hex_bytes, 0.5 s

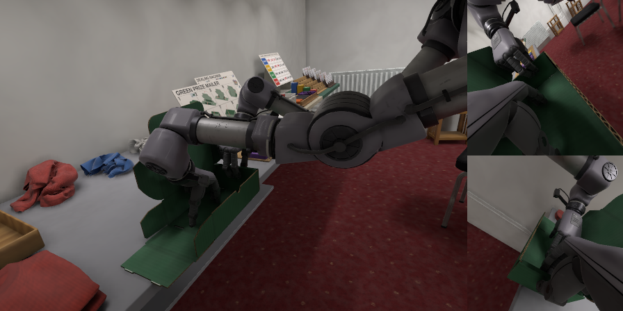R -17 318 689, -2 100 -3, -61 -3 -79, 11, tips 16 35 123, 22 59 124, 5 62 123, -12 43 55, -28 40 51. L -111 354 574, -9 99 7, -42 3 -91, 96, tips 15 9 123, 25 -99 126, 5 -107 125, -11 -40 66, -27 -38 59. Base. Camera 1150, -4 36 93, 99 11 0

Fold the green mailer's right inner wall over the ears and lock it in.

8068127F588F7F87FDFED7BE6828D28168E68708008F987A80080080080080080080080080080080080023F800800800800800800800800800800800800800800800800800800
